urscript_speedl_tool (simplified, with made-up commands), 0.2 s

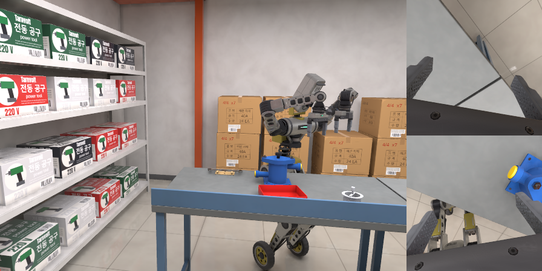R 643 263 1595, 0 100 0, -88 0 -48, 110. L 859 263 1744, 0 100 0, 88 0 48, 110. Base. Camera 1384, 0 17 99, 100 -1 0

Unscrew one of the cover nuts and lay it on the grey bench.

right: speedl(in_tool([0.000, 0.000, 0.000, 0.00, 0.00, 0.00]), a=5)
right: rq_move(0)
left: speedl(in_tool([0.000, 0.000, 0.000, 0.00, 0.00, 0.00]), a=5)
left: rq_move(0)
set_base([0.044, 0.000, -0.20])
